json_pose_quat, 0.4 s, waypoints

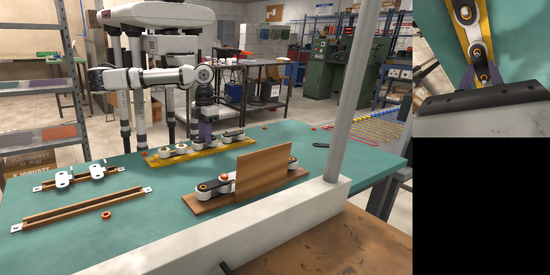R 568 -91 58, 2 2 -100, 100 -9 2, 32. Base. Camera 1245 -577 399, -75 54 -38, 58 81 2
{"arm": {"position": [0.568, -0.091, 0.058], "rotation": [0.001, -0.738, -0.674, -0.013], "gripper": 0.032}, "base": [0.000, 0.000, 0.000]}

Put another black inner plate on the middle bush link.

{"arm": {"position": [0.568, -0.091, 0.057], "rotation": [0.000, -0.739, -0.673, -0.012], "gripper": 0.047}}
